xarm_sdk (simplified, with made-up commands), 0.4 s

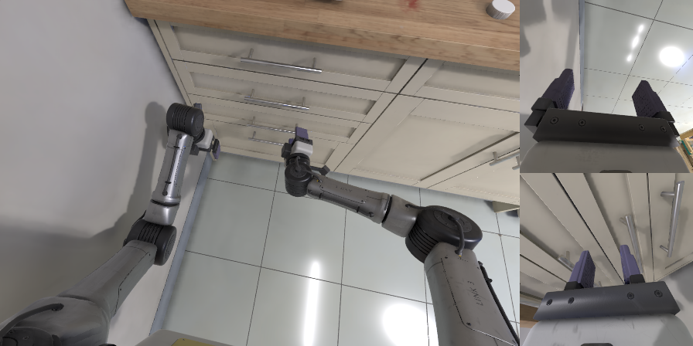R 600 -38 582, 95 8 -31, -32 23 -92, 42. L 511 265 549, 0 0 -100, 0 -100 0, 94. Base. Camera 215 11 1213, 36 7 -93, 19 -98 0
right.set_servo_cartesian([599.7, -37.5, 581.8, -108.7, 14.2, -89.8])
right.set_gripper_position(382)
left.set_servo_cartesian([511.0, 265.1, 548.8, -180.0, 0.0, 0.0])
left.set_gripper_position(850)
base.move(0.0, 0.0, 0.0)

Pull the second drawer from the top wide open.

right.set_servo_cartesian([600.7, 7.2, 654.4, -102.7, 3.8, -81.5])
left.set_servo_cartesian([511.3, 265.2, 549.1, -180.0, 0.0, 0.0])
base.move(0.1, 0.0, 0.0)
